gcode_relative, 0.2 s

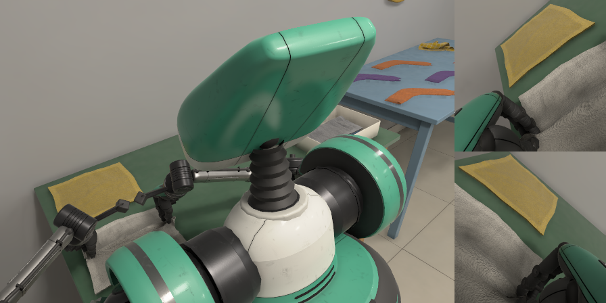R 484 9 44, 0 0 -100, 100 -1 0, 0, tips 16 33 124, 24 47 125, 6 47 125, -10 43 56, -22 41 51. L 487 222 44, 0 0 -100, -100 0 0, 0, tips 15 -46 122, 21 -59 126, 6 -63 123, -10 -43 56, -22 -42 51. Base. Camera -196 279 694, 69 -50 -53, -61 -79 -4

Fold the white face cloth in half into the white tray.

T1 G91 G1 X0.3 Y0.3 Z16.7
T2 G91 G1 X0.3 Y0.2 Z16.8 A0.0 B0.0 C0.0 S0.0
